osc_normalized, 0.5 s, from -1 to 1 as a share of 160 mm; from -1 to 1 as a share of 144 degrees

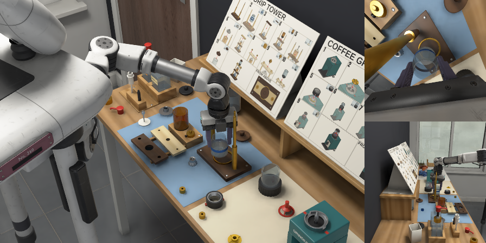R 713 -129 97, 1 0 -100, 73 -69 0, 55. Camera -439 -973 1329, 59 51 -62, 62 -78 -5

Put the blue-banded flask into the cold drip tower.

[0.080, -0.027, -0.075, 0.000, 0.003, -0.029, 0.08]
